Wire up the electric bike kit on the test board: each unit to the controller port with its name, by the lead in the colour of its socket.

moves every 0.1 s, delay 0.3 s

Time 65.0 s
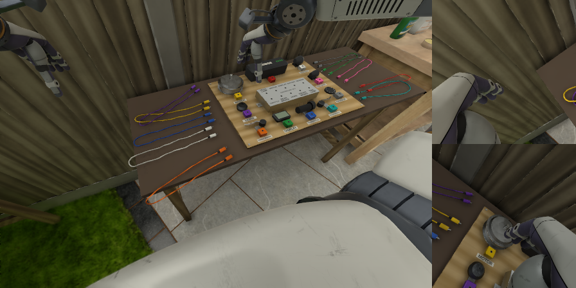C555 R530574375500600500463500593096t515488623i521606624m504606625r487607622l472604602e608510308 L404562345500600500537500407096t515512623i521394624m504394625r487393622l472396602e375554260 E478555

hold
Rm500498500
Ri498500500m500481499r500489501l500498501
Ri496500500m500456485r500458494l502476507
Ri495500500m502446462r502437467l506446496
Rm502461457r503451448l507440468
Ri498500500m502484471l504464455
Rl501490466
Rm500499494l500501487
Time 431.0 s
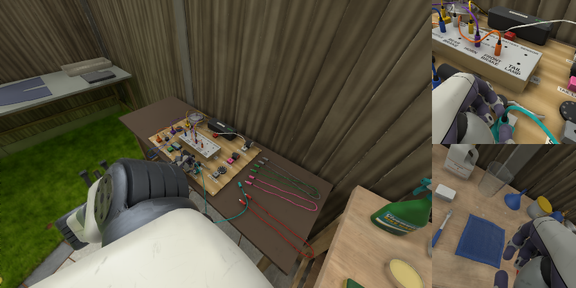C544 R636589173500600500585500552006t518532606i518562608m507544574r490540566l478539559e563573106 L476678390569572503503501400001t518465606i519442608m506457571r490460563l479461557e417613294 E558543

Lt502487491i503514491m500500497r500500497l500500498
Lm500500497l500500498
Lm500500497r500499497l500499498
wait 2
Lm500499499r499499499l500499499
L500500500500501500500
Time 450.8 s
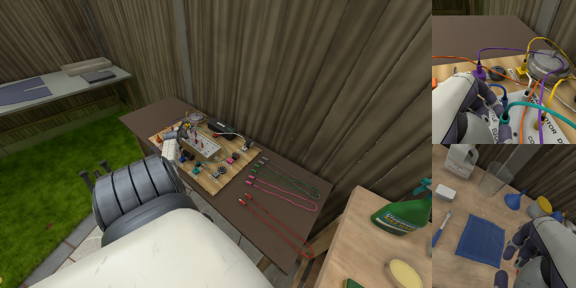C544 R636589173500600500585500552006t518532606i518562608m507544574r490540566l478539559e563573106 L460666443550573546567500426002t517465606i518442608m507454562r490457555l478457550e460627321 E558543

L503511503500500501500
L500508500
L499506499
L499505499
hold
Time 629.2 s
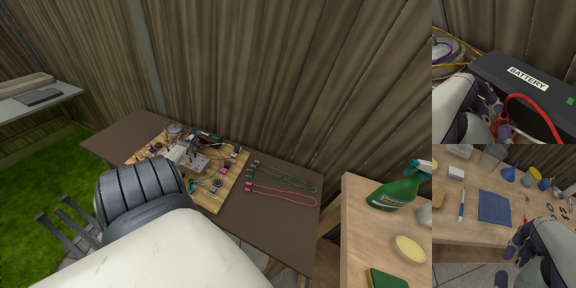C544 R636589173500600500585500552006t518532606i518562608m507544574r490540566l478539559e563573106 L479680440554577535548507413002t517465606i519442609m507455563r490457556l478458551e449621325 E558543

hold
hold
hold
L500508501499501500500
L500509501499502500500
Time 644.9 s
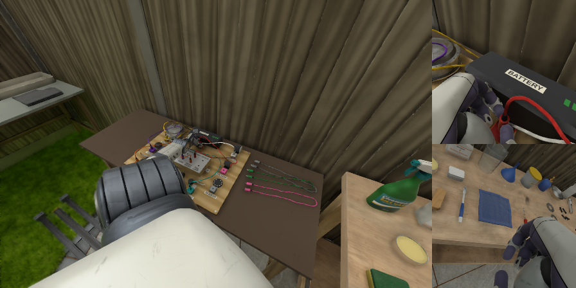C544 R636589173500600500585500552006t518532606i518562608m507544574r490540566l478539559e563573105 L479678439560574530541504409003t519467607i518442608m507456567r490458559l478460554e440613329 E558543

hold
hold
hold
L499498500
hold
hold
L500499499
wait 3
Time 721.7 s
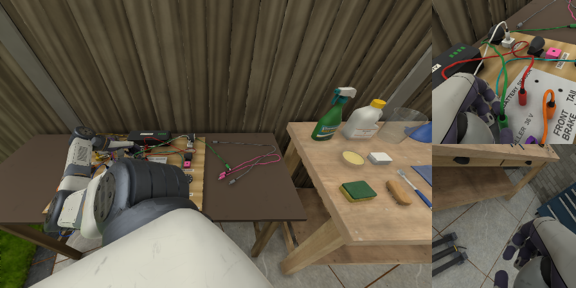C544 R636589173500600500585500552006t518532606i518562608m507544574r490540566l478539559e563573106 L412646375539588472439502421009t517470606i518436608m506456574r490460566l479461559e411605299 E558543

hold
Li500505500
Lt500502500i500501500
Lt501494496i502509495m500500499r500500499l500500499
Lt502485491i503516490m500500497r500500497l500500498
Lt503478486i504520485l501500497
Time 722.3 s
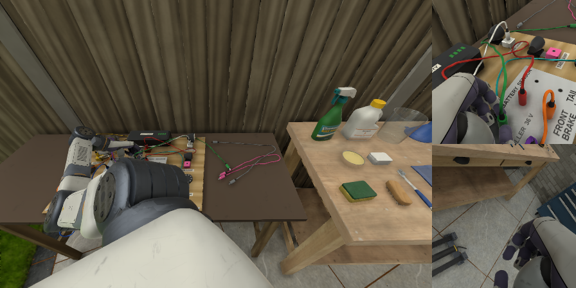C544 R636589173500600500585500552006t518532606i518562608m507544574r490540566l478539559e563573106 L412646375539588472439502421003t517466607i518441609m506456574r490460566l479461559e411605299 E558543

Li503520486m500500497r500500497
Lm500500497r500500497l501499497
Lm500500497
Lt503478485i504521485m500500497r500499497l500500498
Lm500500497l500500498
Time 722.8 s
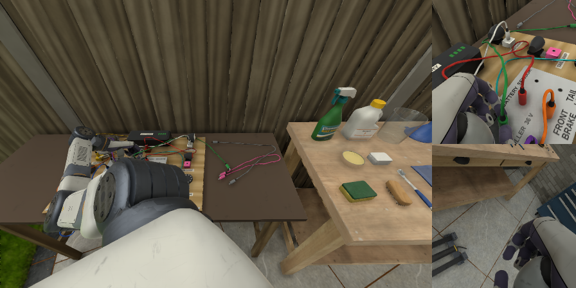C544 R636589173500600500585500552006t518532606i518562608m507544574r490540566l478539559e563573106 L412646375539588472439502421001t518466607i519442608m506456570r490460562l479461556e411605299 E558543

hold
Lm500500497r500499497l500499498
L500501500499500498500t504473480i506525480
L499502500499501494500t504472479i506526479m500499498
L498503500499501492500t504471478i507527478m500499498r500499499l500499499
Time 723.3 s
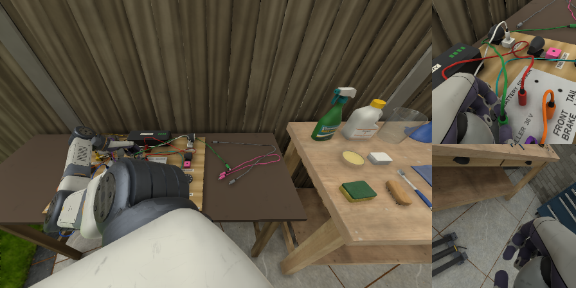C544 R636589173500600500585500552006t518532606i518562608m507544574r490540566l478539559e563573106 L412646375539588472439502421001t518466607i519442608m506456566r490459558l479460553e411605299 E558543

L498505500500502493500
L499507500500500495500
L499508500500496498500
L499508499500493499500
L499508499500491500500
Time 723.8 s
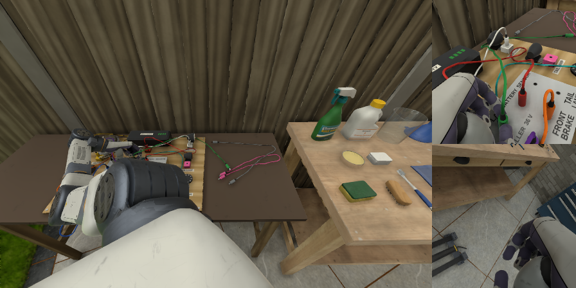C544 R636589173500600500585500552006t518532606i518562608m507544574r490540566l478539559e563573106 L411646375546584471438507422002t518465607i518442608m506455563r490457556l478459551e412604302 E558543

L500508499500490500500
L500508499500490500500
L500508498499492499500
hold
L500508499499498500500
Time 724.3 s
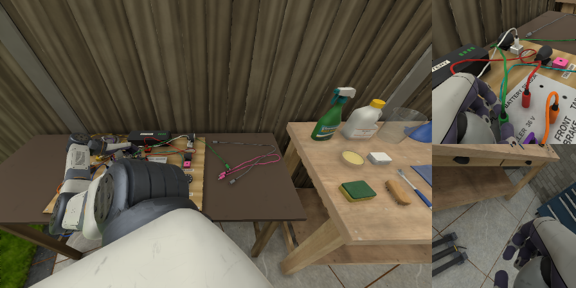C544 R636589173500600500585500552006t518532606i518562608m507544574r490540566l478539559e563573106 L411647376550583478448508415001t521465607i518442608m506455562r490457556l478459551e412607299 E558543

hold
hold
L500504499
L500500499500501500500
L500498500500504500500
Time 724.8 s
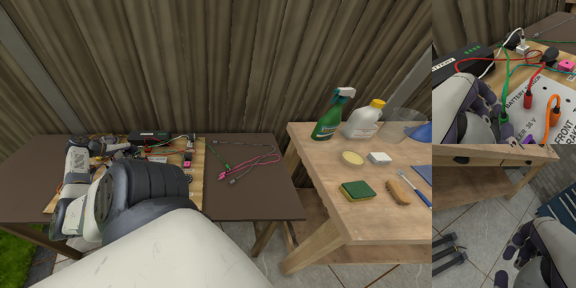C544 R636589173500600500585500552006t518532606i518562608m507544574r490540566l478539559e563573106 L411647376552583480453508412001t521465607i518442608m506455562r490457556l478459551e413608296 E558543

L500495500500505500500
L501494500500504500500
L501494500t502471477
L500497500
hold
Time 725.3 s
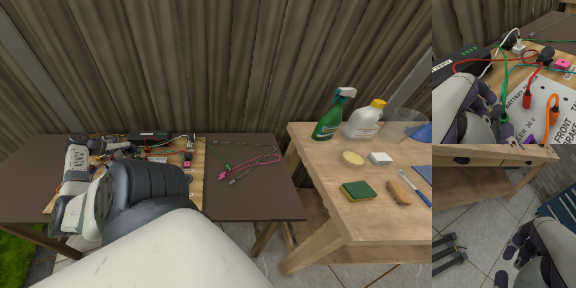C544 R636589173500600500585500552006t518532606i518562608m507544574r490540566l478539559e563573105 L412645375551583477448508415001t521464607i518442608m506455562r490457556l478459551e413607297 E558543

hold
L500500500
hold
L500500501500498499500t501474479i506527480
L499502503500494498500t501475481i506525482
L497503505500490498500t501476483i506524483
L495502507500486499500t500477484i505523484
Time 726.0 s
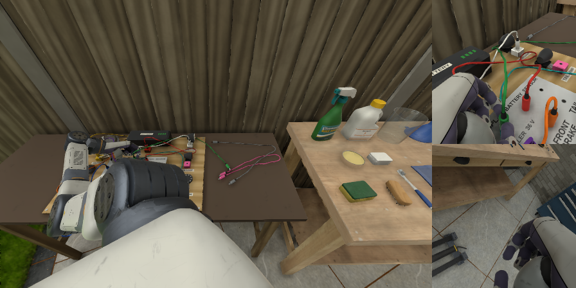C544 R636589173500600500585500552006t518532606i518562608m507544574r490540566l478539559e563573106 L411644375550583477448508415001t521464607i518442608m506455562r490457556l478459551e412606297 E558543

L494500508500483500500t500478484
L494500509500482500500
L495500510500483500500i505522485
L495500511500485500500
L497499509500489500500t500478485
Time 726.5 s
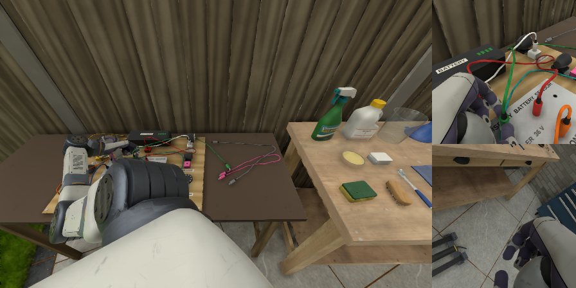C544 R636589173500600500585500552006t518532606i518562608m507544574r490540566l478539559e563573106 L410645378555582486464509407001t520465608i518442609m506455562r490457556l478459551e414609294 E558543

L499497505
L502493499500501500500
L505490494500507500500i505521485
L508489490500513500500
L510492488501517500500
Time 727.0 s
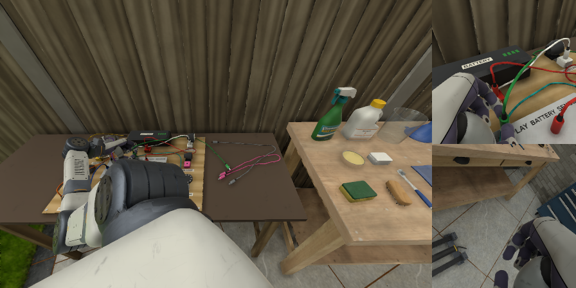C544 R636589173500600500585500552006t518532606i518562608m507544574r490540566l478539559e563573106 L408644383557582498485509402001t520465608i518443609m506455562r490457556l478459551e416612290 E558543

L509496487500520500500
L507500488500521500500
L504502490500519500500
L501503494500517500500
L500503497500513500500
